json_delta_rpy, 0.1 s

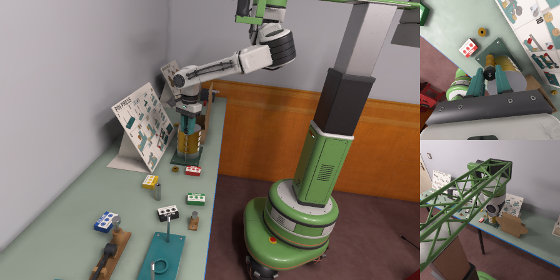R 601 263 163, 0 -1 -100, 86 -51 0, 26. Base. Camera 468 1191 586, 3 -90 -44, -99 -9 10

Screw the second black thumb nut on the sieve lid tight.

{"arm": {"position": {"x": 0.0, "y": -0.4, "z": 0.0}, "rotation": {"roll": 0.0, "pitch": 0.0, "yaw": -11.7}, "grip": 0.00}}
